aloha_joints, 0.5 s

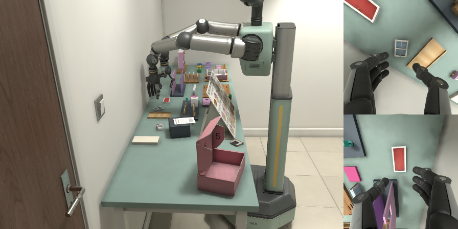R joints 101 5 -121 58 -70 25 132, 656 -87 109, 0 0 -100, 98 22 0, 53, tips 0 -36 145, 23 35 147, 0 35 147, -23 35 147. L joints 100 5 -122 54 -71 26 92, 668 110 108, -1 1 -100, -66 75 1, 53, tips 0 36 145, 23 -35 147, 0 -35 147, -23 -35 147. Torso joints 724. Base. Camera -7 1957 814, 27 -88 -40, -96 -27 -5
[1.752, 0.092, -2.135, 0.939, -1.232, 0.459, 1.599, 0.42, 0.000, 0.036, 0.145, 0.023, -0.035, 0.147, 0.000, -0.035, 0.147, -0.023, -0.035, 0.147, 1.765, 0.091, -2.113, 1.019, -1.214, 0.428, 2.303, 0.42, 0.000, -0.036, 0.145, 0.023, 0.035, 0.147, 0.000, 0.035, 0.147, -0.023, 0.035, 0.147, 0.724, 0.000, 0.000, 0.000]

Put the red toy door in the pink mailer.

[1.616, 0.071, -2.138, 0.900, -1.148, 0.371, 1.622, 0.53, 0.000, 0.043, 0.145, 0.023, -0.041, 0.147, 0.000, -0.041, 0.147, -0.023, -0.041, 0.147, 1.635, 0.058, -2.154, 0.970, -1.111, 0.364, 2.362, 0.52, 0.000, -0.043, 0.145, 0.023, 0.041, 0.147, 0.000, 0.041, 0.147, -0.023, 0.041, 0.147, 0.722, 0.000, 0.000, 0.000]
